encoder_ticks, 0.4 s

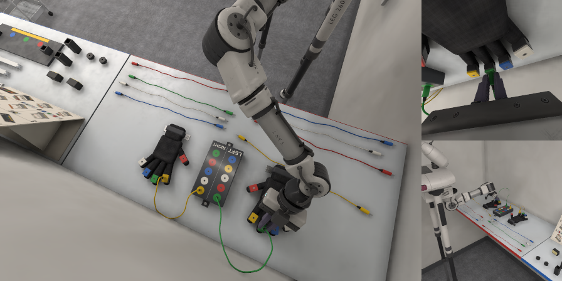R joints 9 102 -116 86 57 -63 97, 886 260 906, 67 -6 -74, 7 100 -1, 11. Torso joints 676. Base. Camera 873 119 1534, -21 -21 -95, -50 86 -7
2156,3206,723,3032,2699,1336,3151,11,676,0,0,2048

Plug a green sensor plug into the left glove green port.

2158,3211,730,3038,2716,1325,3147,26,676,0,0,2048
